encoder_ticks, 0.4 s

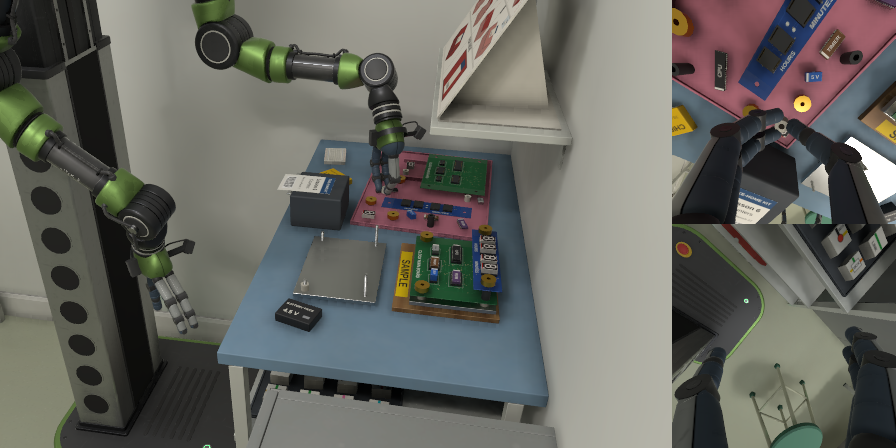R joints 1 -37 91 20 -71 31, 146 -205 723, 26 -13 -96, 70 -65 28, 126, tips 0 -75 146, 12 74 147, -12 74 147. L joints -7 6 84 34 -69 117, 527 110 875, 0 1 -100, 45 -89 -1, 3, tips 0 11 145, 12 -9 146, -12 -10 146. Torso joints 766. Base. Camera 599 -1119 1503, -12 85 -51, 99 15 2
2055,1624,3089,2270,1239,2400,126,0,-75,146,12,74,147,-12,74,147,1971,2113,3003,2440,1264,3377,3,0,11,145,12,-9,146,-12,-10,146,766,0,0,2048

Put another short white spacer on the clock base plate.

2055,1624,3089,2270,1239,2400,126,0,-75,146,12,74,147,-12,74,147,1756,2052,3093,2300,1379,3683,0,0,4,142,12,-3,144,-12,-3,144,766,0,0,2048
